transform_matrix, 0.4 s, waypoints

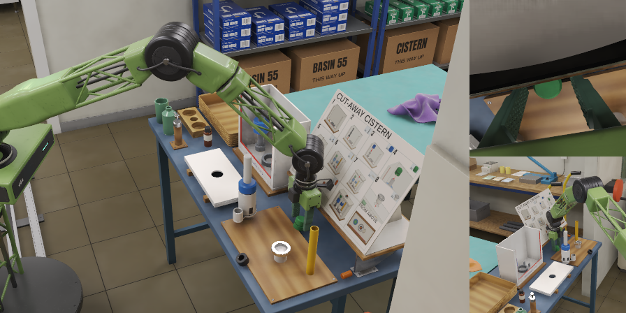R 1045 -83 805, -2 -1 -100, 48 -88 0, 59. Base. Camera 961 -1389 1908, -7 83 -56, 100 9 0
matrix: 0.876 0.482 -0.018 1.045 0.482 -0.876 -0.012 -0.083 -0.021 0.002 -1.000 0.805; gripper: 0.059
base: 0.000 0.000 0.000

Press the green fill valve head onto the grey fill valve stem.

gripper: 0.019
